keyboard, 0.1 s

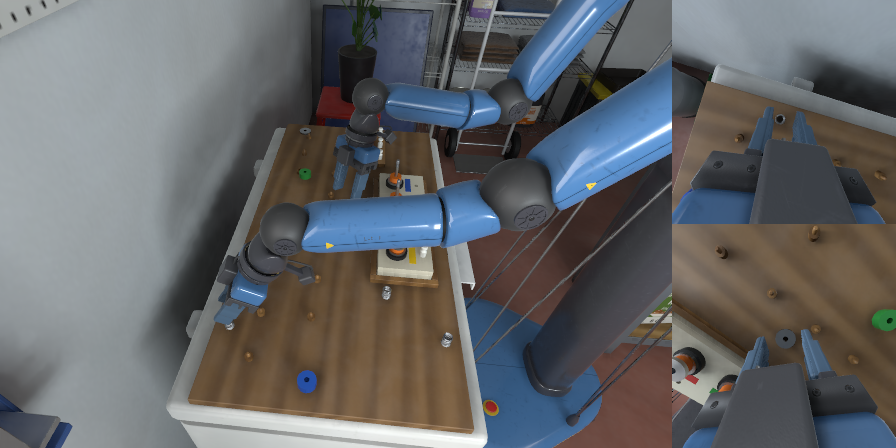R 41 585 738, -18 97 -16, -68 0 73, 48. L -177 581 399, -52 85 -1, -3 0 100, 30. Base. Camera 654, 2 69 73, 100 -2 0

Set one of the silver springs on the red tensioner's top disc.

L> f4
